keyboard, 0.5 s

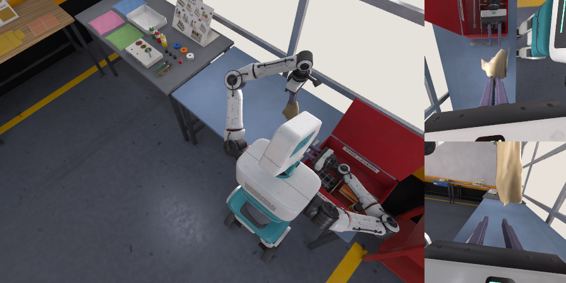R 391 1297 675, -69 17 70, 71 0 70, 40. L 309 1012 770, 0 100 0, -65 0 -76, 5. Base. Camera 1489, -7 87 48, 100 8 0

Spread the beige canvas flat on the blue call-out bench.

R> a10 r18 w20 i1 e8 z6 L> x5
